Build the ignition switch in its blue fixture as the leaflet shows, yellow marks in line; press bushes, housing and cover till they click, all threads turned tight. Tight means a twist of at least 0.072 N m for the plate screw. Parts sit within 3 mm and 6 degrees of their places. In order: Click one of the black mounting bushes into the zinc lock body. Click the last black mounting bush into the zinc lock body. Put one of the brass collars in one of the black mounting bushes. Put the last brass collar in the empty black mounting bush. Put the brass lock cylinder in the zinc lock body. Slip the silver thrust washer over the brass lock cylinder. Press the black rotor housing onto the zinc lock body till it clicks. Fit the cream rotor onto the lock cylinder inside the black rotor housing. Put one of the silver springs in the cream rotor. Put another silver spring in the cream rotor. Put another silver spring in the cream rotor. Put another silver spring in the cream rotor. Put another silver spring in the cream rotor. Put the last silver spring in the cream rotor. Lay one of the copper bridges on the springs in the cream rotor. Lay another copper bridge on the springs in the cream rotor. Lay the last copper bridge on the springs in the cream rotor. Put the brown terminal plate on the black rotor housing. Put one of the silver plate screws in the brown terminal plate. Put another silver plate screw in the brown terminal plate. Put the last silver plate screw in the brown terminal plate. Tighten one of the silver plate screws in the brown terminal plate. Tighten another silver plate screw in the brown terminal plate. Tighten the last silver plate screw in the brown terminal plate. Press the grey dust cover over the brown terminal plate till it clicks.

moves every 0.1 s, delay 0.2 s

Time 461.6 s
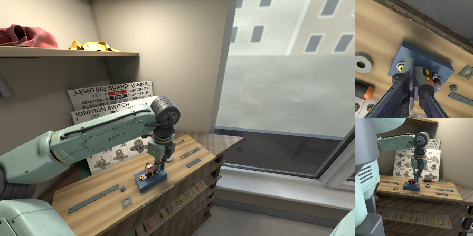C528 R481594329484598508453500412000e415553279

R500500500500497500500
R500502502500484500500e503490499
R501503503500469500500
R501502503500461500500e510478500
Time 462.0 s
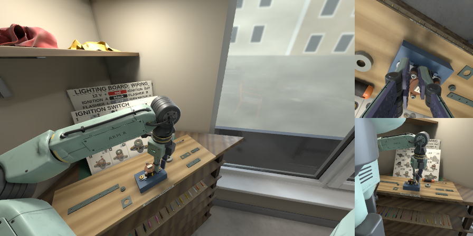C528 R481594329484598508457500410012e415553279

R501500503500461500500
R500499502500474500500
hold
hold
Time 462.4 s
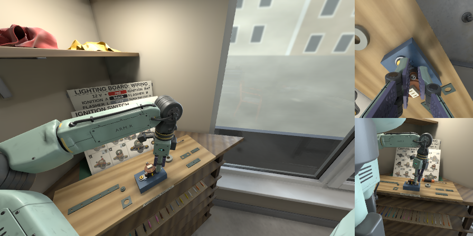C528 R481595330482598499507500400012e419545279

hold
R500500500500500500488
hold
hold
hold
